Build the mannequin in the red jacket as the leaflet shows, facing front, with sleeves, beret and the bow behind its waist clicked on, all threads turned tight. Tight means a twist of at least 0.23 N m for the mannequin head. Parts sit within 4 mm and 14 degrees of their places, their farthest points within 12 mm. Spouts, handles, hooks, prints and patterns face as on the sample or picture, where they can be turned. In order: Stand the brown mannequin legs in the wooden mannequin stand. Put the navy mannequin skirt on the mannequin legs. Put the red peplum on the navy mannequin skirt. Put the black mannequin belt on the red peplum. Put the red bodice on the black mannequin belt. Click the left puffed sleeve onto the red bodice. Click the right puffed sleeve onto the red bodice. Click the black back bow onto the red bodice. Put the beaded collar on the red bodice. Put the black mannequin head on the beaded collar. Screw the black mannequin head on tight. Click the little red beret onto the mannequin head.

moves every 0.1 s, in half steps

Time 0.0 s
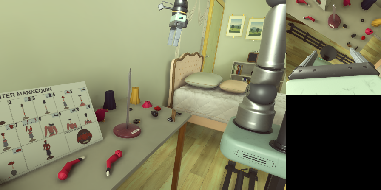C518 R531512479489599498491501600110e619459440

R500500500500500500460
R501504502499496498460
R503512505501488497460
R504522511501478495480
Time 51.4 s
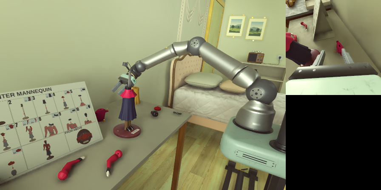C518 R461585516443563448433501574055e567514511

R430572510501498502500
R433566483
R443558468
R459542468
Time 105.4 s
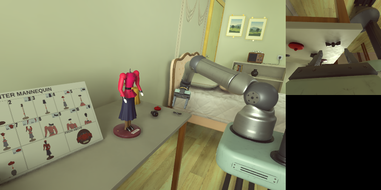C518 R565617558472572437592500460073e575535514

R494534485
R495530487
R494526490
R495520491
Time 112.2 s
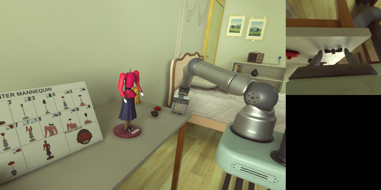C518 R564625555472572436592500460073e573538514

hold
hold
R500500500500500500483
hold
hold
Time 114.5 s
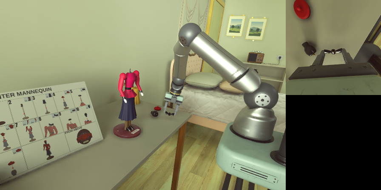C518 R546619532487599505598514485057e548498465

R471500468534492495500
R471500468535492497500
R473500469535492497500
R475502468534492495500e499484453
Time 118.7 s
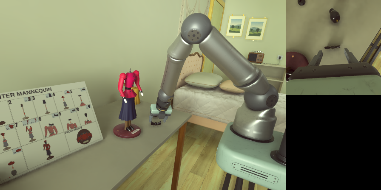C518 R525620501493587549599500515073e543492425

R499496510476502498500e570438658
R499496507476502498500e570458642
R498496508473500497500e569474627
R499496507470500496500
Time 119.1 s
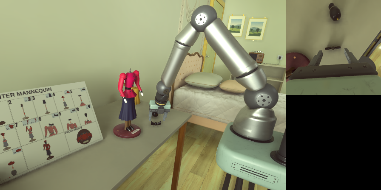C518 R524618503495594533599500514073e558483455

R499496507468502495500e565500612
R499496510468502495500
R498498508466500496500
R499498507471500498500
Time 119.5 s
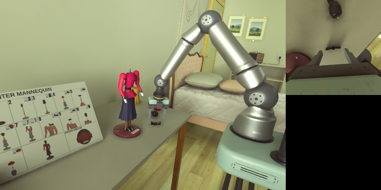C518 R524617505499600509599500514073e571484477

R500496504480500497500
R500498500490500499500
hold
hold
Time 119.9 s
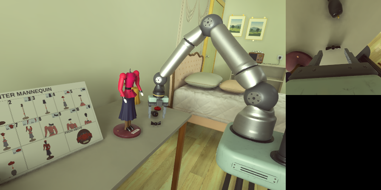C518 R524616505500600500599500514073e575486483

hold
hold
R500516500
R500530500
R497536499
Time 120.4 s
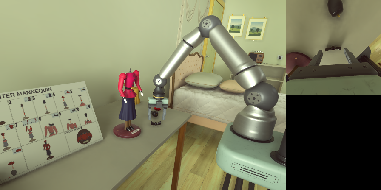C518 R524620505500600500599500514073e573488484

R498532501500498500500
R500526500
R500520500
hold
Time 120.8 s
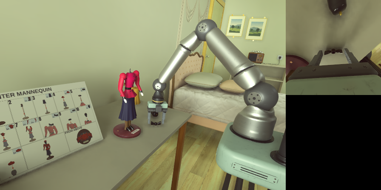C518 R523626505500600500599500514073e570492486

R500504500
hold
hold
R500498500500500500483
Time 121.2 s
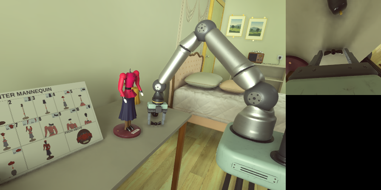C518 R523626505500600500599500514073e570492486

hold
R500500500
hold
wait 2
R500478500500500500496
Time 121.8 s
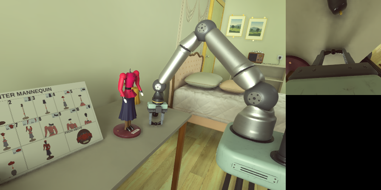C518 R523626505500600500599500514057e570492486

R500456500
R501436493500498500500
R499424487500494500500
R499410478500488500500
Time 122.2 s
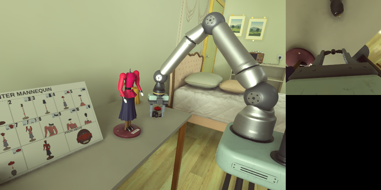C518 R523610503499600500598500518057e576484482

R499404469499484498500
R498402467499482498500
R498404464498480501500
R498404464498480501500
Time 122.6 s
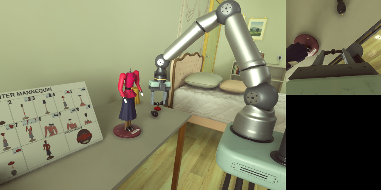C518 R523589496499600500595501532057e586473472

R497402465499482498500
R492402465499482498500
R489402467500480500500
R479404471500478500500
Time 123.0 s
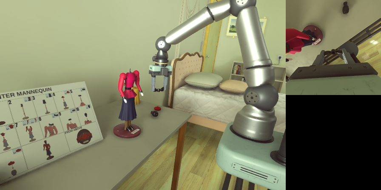C518 R521567488500600500589500545057e594465461

R468408472500476500500
R455412477497476499500
R444418481497476499500
R429428487500474500500
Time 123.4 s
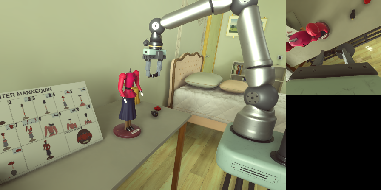C518 R510548484500600499579500561057e594464457

R418438493500474500500
R409450498500474500500
R405460503500474500500
R401474503501474502500
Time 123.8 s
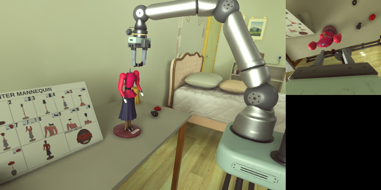C518 R490537483500600500565500576057e581472465

R403492504501474502500
R429536503500482500500
R460574502500490500500
R483582503
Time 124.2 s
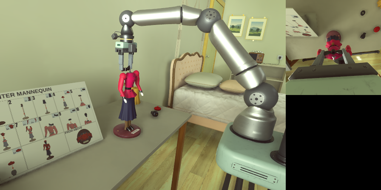C518 R477547484501600500556500583057e567482470

R496570500
R500552500
R502534499
R500516500
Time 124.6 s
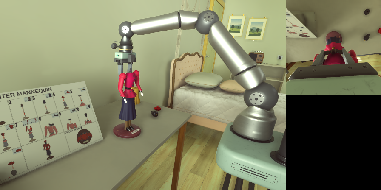C518 R477557483500600500556500583057e566484472

hold
hold
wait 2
R500504500500498500504
R500508500500496500500
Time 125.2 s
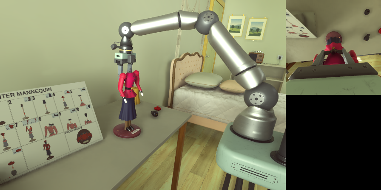C518 R477557484500600500555500583057e565484472

R500512500
R500512500
R500512500
R500512500
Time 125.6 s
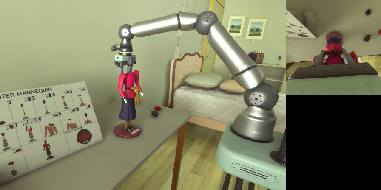C518 R477560484500600500554500584057e565485472

R500508500
hold
hold
R500512500
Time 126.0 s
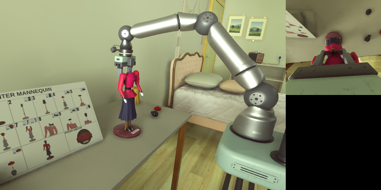C518 R477561484500600500554500584057e565485473

R502522499
R500522500
R500524500
R500526500
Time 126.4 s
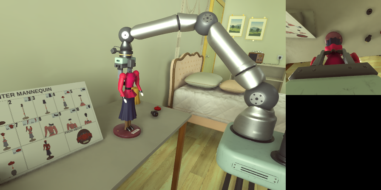C518 R477562483500600500554500584057e565486473

hold
hold
R500510500
R500496500
R500490500
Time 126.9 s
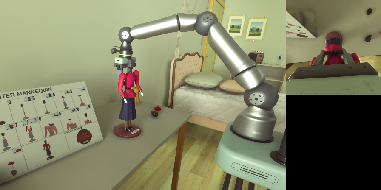C518 R477562483500600500554500584057e565485473

R500488500
R500492500
hold
hold
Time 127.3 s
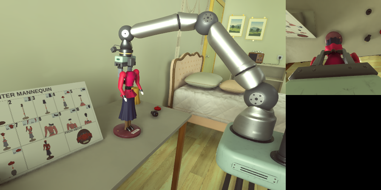C518 R477560483500600500554500584057e565485472

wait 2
R500506500
R500512500
R500510500
hold
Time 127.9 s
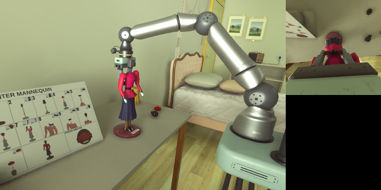C518 R477562483500600500554500584057e565485473

hold
R500502500500500500510
R500502500500500500509
hold
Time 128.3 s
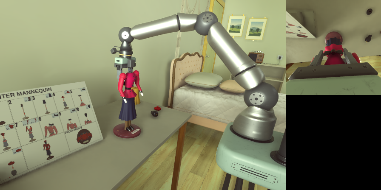C518 R477562483500600500554500584066e565485473

hold
hold
hold
R500476500
R500452504
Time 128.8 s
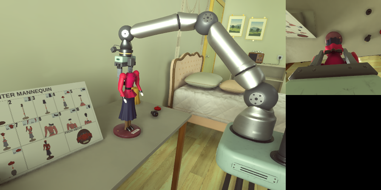C518 R477559484500600500554500584066e565485472

R502432515502500503500
R503428535504500507500
R508444567509502511500
R509470594513504515500
